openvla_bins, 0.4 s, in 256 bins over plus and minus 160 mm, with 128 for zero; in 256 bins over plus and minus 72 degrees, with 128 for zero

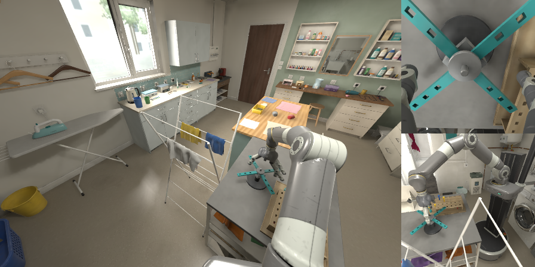R 424 237 917, -1 83 56, 80 34 -50, 147, tips 0 -87 177, 30 124 157, 0 84 179, -30 124 157. Base. Camera 1739, 0 -81 -58

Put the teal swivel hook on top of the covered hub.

130 128 127 128 128 128 255 128 131 128 128 128 128 128 124 128 128 128 128 128 128 128
